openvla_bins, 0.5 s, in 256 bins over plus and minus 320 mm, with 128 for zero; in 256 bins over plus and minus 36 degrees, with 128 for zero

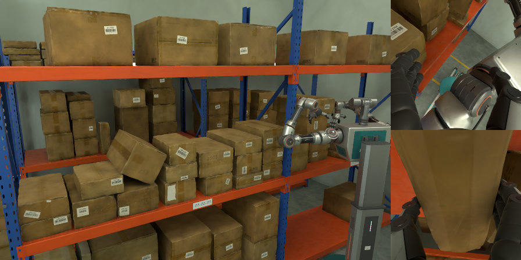R 1479 -40 3041, 2 95 30, -78 20 -59, 117, tips 0 -67 146, 23 69 147, 0 68 147, -23 67 147. L 1000 -90 2331, 55 46 70, 82 -14 -55, 116, tips 0 68 145, 23 -66 147, 0 -66 147, -23 -66 147. Base. Camera 1997, 0 -98 -22

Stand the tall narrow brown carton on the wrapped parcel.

128 130 129 128 128 128 233 128 116 127 128 130 127 128 135 127 128 140 127 128 128 128 128 128 128 236 128 128 128 128 128 128 128 128 128 128 128 128 128 128 128
